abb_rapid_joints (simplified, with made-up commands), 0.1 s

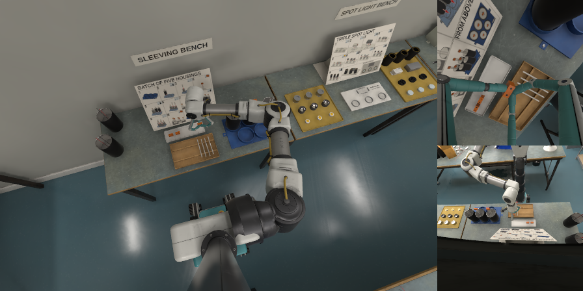R joints 74 26 -91 95 75 -84 -113, 572 -42 98, -2 0 -100, -100 -6 2, 7, tips 0 -12 163, 4 8 164, -5 8 164. Torso joints 439. Base. Camera 37 -18 1158, 35 -9 -93, -24 -97 0
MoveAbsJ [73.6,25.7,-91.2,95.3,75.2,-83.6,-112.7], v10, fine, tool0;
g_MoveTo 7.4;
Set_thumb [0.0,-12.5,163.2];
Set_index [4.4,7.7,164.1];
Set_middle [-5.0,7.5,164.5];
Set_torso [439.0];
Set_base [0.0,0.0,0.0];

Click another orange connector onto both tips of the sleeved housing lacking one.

MoveAbsJ [77.1,35.6,-87.8,104.3,81.0,-88.7,-114.6], v400, fine, tool0;
g_MoveTo 0.0;
Set_thumb [0.0,3.9,154.0];
Set_index [-8.6,-4.9,152.6];
Set_middle [8.5,-4.9,152.0];
Set_base [-0.1,0.2,0.0];
